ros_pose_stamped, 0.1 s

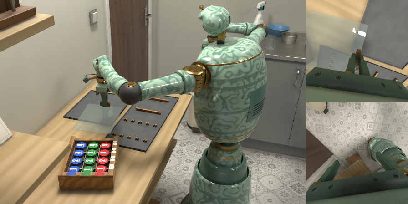R 341 -353 990, 0 0 -100, -100 8 0, 110. L 462 435 967, 2 -1 -100, 50 -87 1, 11. Base. Camera -695 1464 1820, 56 -68 -48, -77 -64 1
right_pose: {position: {x: 0.3409, y: -0.3531, z: 0.9901}, orientation: {x: -0.679, y: 0.734, z: -0.001, w: 0.001}}
right_gripper: {position: 0.1100}
left_pose: {position: {x: 0.4620, y: 0.4352, z: 0.9670}, orientation: {x: 0.966, y: 0.257, z: 0.007, w: 0.006}}
left_gripper: {position: 0.0112}
base: {forward: 0.0000, left: 0.0000, turn_left: 0.000}

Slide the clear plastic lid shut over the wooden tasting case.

left_pose: {position: {x: 0.4613, y: 0.4344, z: 0.9486}, orientation: {x: 0.965, y: 0.261, z: 0.003, w: 0.004}}
left_gripper: {position: 0.0000}
